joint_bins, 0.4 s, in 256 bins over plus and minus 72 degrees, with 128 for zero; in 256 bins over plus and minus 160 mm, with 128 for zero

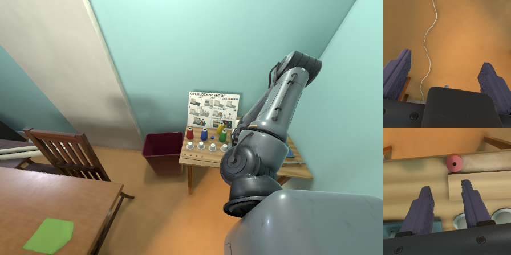R joints 44 134 -126 123 -15 -2 153, -66 -555 88, 0 0 -100, 100 4 0, 39. L joints 15 -9 -29 82 -1 -99 32, 463 -7 9, 0 0 -100, 0 -100 0, 94. Torso joints 411. Base. Head -86 44. Camera 166 -82 799, 5 -72 -69, -100 -7 0

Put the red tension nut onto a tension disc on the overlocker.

135 119 120 127 131 119 132 106 128 128 128 128 128 128 128 255 128 128 128 128 128 128
